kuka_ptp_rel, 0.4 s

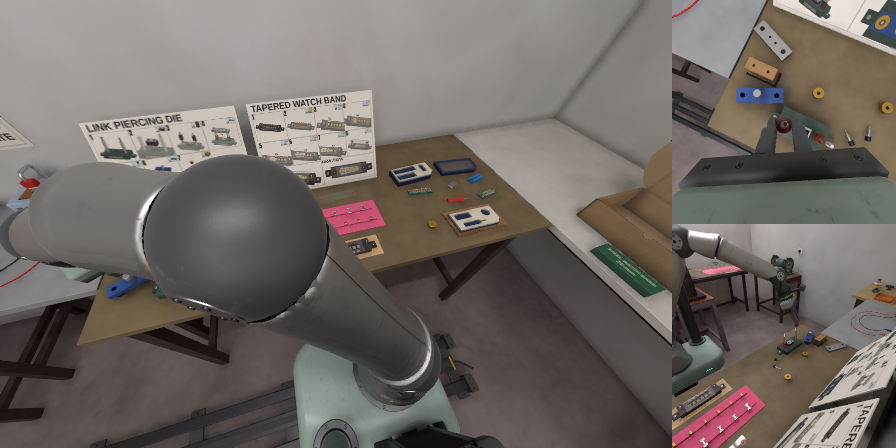R joints -73 22 -12 95 -13 42 -140, 346 517 141, 37 23 -90, 53 -85 0, 20. Torso joints 380. Base. Camera 6 133 585, 60 -14 -79, -23 -97 0

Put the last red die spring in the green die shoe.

PTP_REL {A1 0.09, A2 1.36, A3 0.11, A4 2.16, A5 -0.77, A6 -3.41, A7 1.33}
GRIP(0.3)
